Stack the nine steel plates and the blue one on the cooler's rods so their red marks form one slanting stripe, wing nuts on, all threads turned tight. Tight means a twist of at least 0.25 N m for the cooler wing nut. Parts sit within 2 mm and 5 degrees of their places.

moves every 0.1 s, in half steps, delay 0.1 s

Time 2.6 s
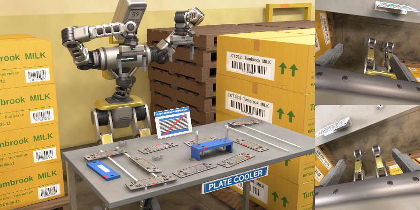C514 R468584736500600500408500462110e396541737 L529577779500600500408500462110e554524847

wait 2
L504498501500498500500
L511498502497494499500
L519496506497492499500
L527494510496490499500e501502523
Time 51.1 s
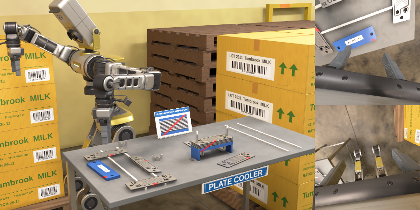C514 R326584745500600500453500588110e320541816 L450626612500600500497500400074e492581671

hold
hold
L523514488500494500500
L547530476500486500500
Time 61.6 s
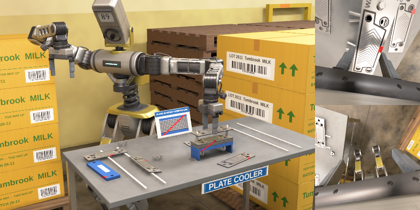C514 R388584718500600500415500552110e346541776 L553638663500600500549501413057e566579733

L500534500
L500528500
L500520500
L500512500
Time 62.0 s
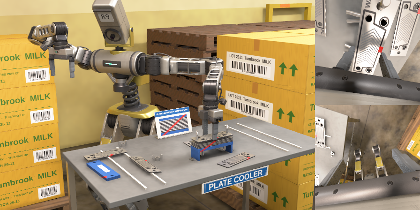C514 R388584718500600500415500552110e346541776 L553644663500600500549501413057e566579733

L500508500500502500517
hold
hold
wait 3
L500462500e501506504
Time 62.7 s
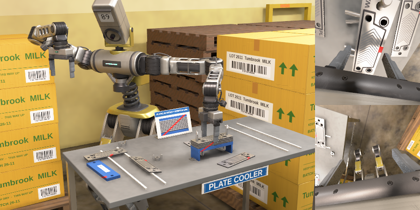C514 R388584718500600500415500552110e346542776 L553645663500600500548501412074e566579732

L500422500e503506508
L500396500499502498500e501502502
L498384501499510498500e499496492
L490384501500532500500e493500481
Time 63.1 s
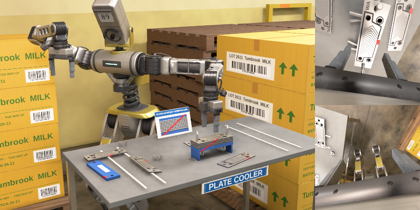C514 R388584718500600500415500552110e346541776 L553627662500600500547500412074e566579733

L479394501500556500500e492494471
Re501498502 L460422501502568499500e490484472
L439458502502572499500
L423490503502574499500
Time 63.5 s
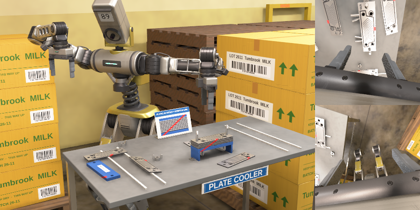C514 R388584718500600500415500552110e346541776 L546607663500600500506500400074e564577727

L410510503500572500500
L404524503501572502500
L404528503501572502500
L406530505500570500500
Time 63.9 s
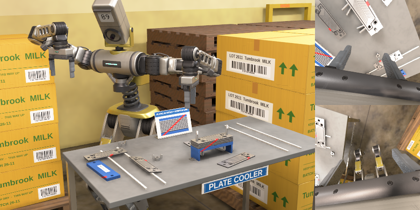C514 R388584718500600500415500552110e346541776 L527609663500600500452500412074e562577721

L406530505500570500500
L406530503501572502500
L406530503501572502500
L406528505500570500500
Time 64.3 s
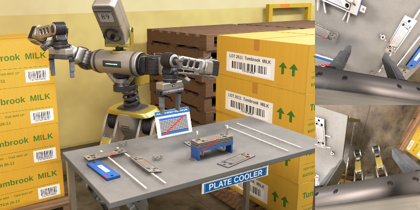C514 R388584718500600500415500552110e346541776 L506616664500600500413500450074e556577711

L406528505500570500500
L406530505500572500500
Re500500500 L404530503500572500500e446502447
L402530504500570500500
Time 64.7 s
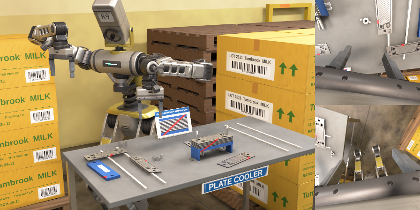C514 R388584718500600500415500552110e346541776 L485623665500600500400500503074e545579699

L399530503501570502500
L396536504501570502500
L394540505500572500500
L398552505500572500500
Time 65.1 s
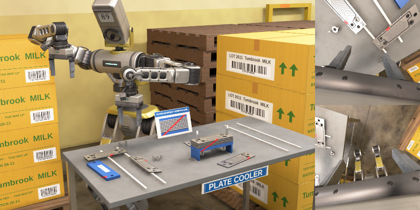C514 R388584718500600500415500552110e346541776 L462630666500600500416500555074e527582687

L408566504499566503500
L433578502499546503500e444526483
L460580501498526501500
L483568500
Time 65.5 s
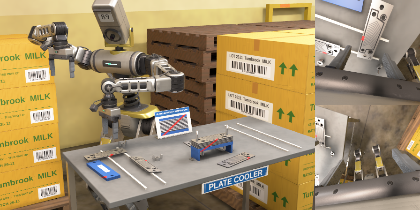C514 R387584718500600500415500552110e346541776 L444645667500600500446500584074e514588683

L496550501500502500500
L500526500
hold
hold
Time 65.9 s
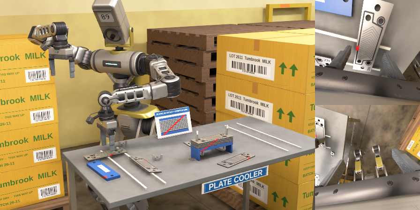C514 R388584718500600500415500552110e346541776 L443654667500600500449500586074e512591683

hold
hold
L500514500
L500530500
L503532501
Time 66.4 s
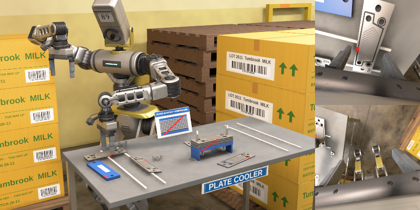C514 R388584718500600500415500552110e346541776 L443658667500600500448500586074e512592683

L502522499
L500514500
L498508501
hold
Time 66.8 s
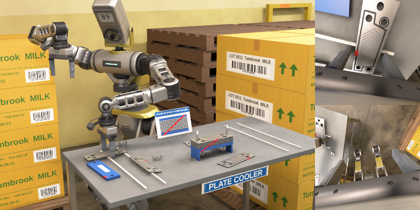C514 R388584718500600500415500552110e346541776 L443661667500600500448500586074e512593684

hold
L500500500500500500465
hold
hold
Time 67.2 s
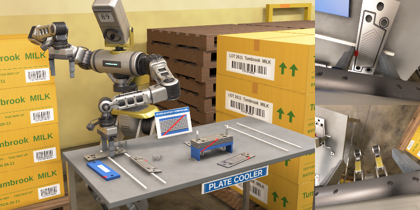C514 R388584718500600500415500552110e346541776 L443661667500600500448500586057e512593684

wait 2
L500494500
L500484500
L500468500
L500458500
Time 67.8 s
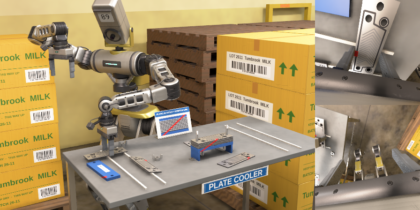C514 R388584718500600500415500552110e346541776 L443659667500600500448500586057e512592683

L500456500
L500462500
L500478500
hold
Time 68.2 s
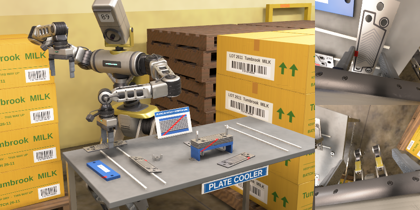C514 R388584718500600500415500552110e346541776 L443650667500600500448500586057e513589683

hold
hold
L528486501
L559474499e558478514
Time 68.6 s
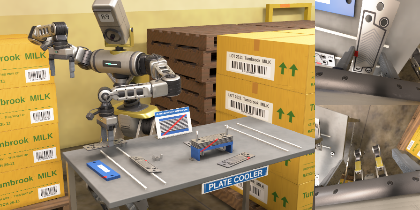C514 R387584718500600500415500552110e346541776 L445649667500600500449500586057e515589684

L582468497501500502500
L595470499
L599470500
L601472499
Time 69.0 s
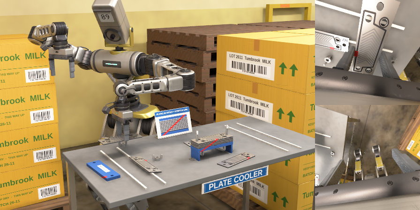C514 R388584718500600500415500552110e346541776 L465642666499600500449500586057e533584691

L601472499502502499500
L601472497
L601472497
L601472497
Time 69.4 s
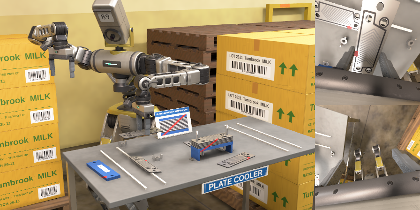C514 R388584718500600500415500552110e346541776 L488636666499600501449499586057e549580704

L603474498502500499500
L603474498502502499500
L601472497
L601472497
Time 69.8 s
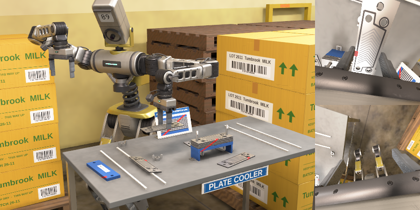C514 R388584718500600500415500552110e346541776 L510630666499600502450498587057e560577718

L601472497e529496553
L601474499e524502551
L601474499500502500500
L601476499502502499500
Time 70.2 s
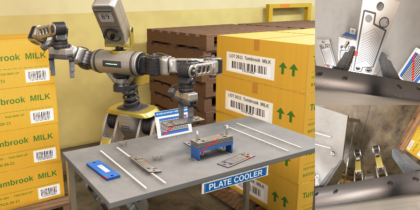C514 R388584718500600500415500552110e346541776 L533624666499600502451498587057e565576729

L601484497
L599496498
L584514499
L561530498
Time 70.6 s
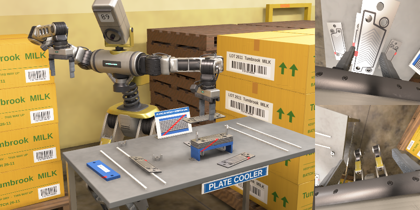C514 R388584718500600500415500552110e346541776 L554623666499600502451497587057e567575735

L533538497
L513536500
L503520501
hold
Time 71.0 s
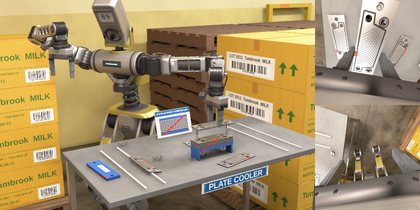C514 R388584718500600500415500552110e346541776 L558630665499600502451498587057e567575736

L498500501
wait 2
L500502500498500501500
L500506500496502499500
L499512498
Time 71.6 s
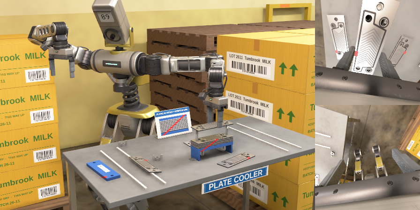C514 R388584718500600500415500552110e346541776 L558631666499600501451498587057e567575737

L499516498
L500518500
L500520500
L498520501e501506502
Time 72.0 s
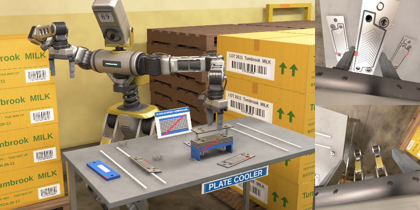C514 R388584718500600500415500552110e346541776 L558634665500600500452499588057e567575737

L498522501e501506502
L500530500e500502500
L500538500e499500498
L500528500e499502498
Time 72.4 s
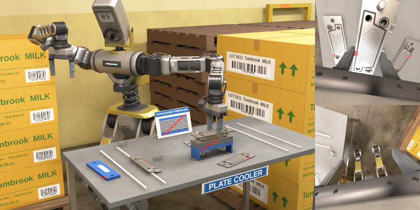C514 R388584718500600500415500552110e346541776 L558641666500600500452499588057e567576736

L500514500500498500517e500502500
hold
hold
hold
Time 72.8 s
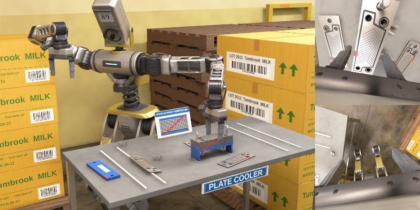C514 R388584718500600500415500552110e346541776 L558643665500600500451500587074e567576736

hold
hold
L501474508
L499450522500502500500
L494456551
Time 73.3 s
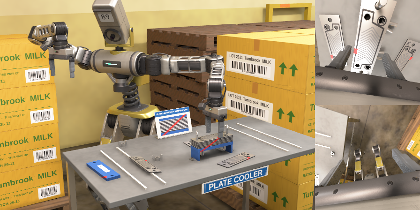C514 R388584718500600500415500552110e346541776 L558638668500600500452500587074e568575739

L492476581500504500500
L492492594500504500500e508494592
L491504596500504500500e503502594
L491516596502504499500
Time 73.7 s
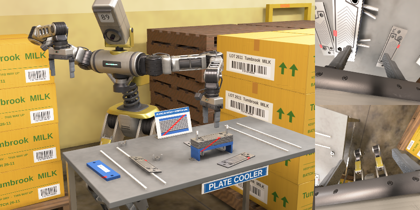C514 R388584718500600500415500552110e346541776 L556635687500600500454501589074e569574758

L490526594
L493542583501504502500
L492556570501504502500
L495564546e492512532
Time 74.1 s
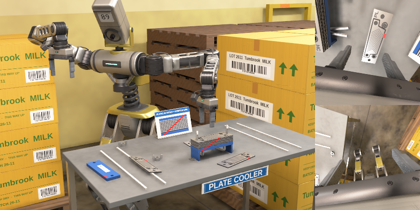C514 R388584718500600500415500552110e346541776 L554644705500600500456500590074e566573775

L497564522
L500552506e503502490
L501536502e504484482
L501518502e502486489
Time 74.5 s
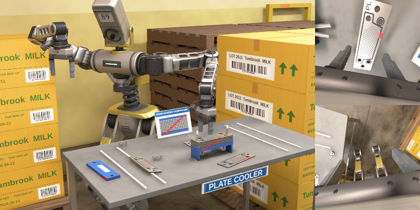C514 R388584718500600500415500552110e346541776 L554656708500600500456500590074e567574774

Le501494496
hold
hold
L499516498
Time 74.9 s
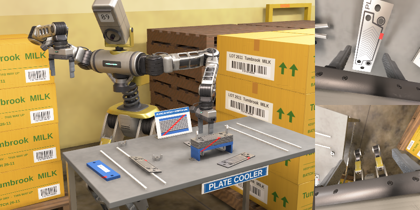C514 R388584718500600500415500552110e346541776 L554656708500600500456500590074e567573773

L499530498
L500530500
L500522500
L500512500
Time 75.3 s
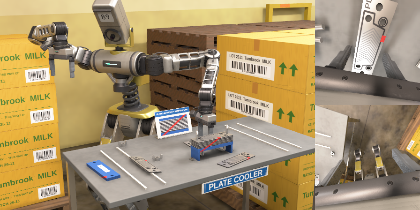C514 R388584718500600500415500552110e346541776 L553662708500600500456500590074e568574771

L500506500
L500504500
hold
hold
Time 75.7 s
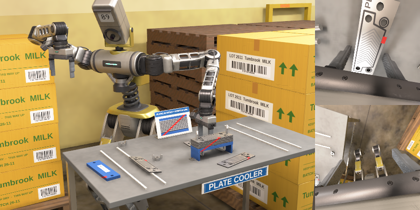C514 R388584718500600500415500552110e346541776 L553663708500600500456500590074e568575770

L500500500500500500465
hold
hold
hold
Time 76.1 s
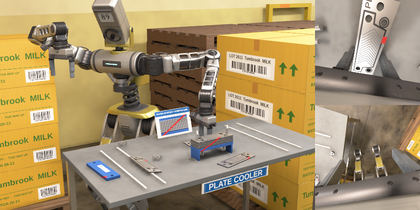C514 R388584718500600500415500552110e346541776 L553663708500600500456500590057e568575771

L500498500
L500492500
L500484500
L500472500e497498516
L500460500e496490520
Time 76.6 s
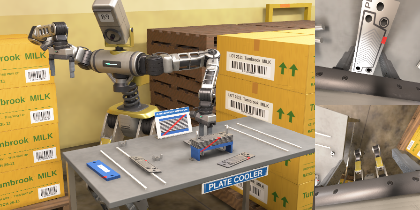C514 R388584718500600500415500552110e346541776 L554660708500600500456500590057e567574772

L500456500e496484512
L500462500e496490514
L500478500e498496505
hold
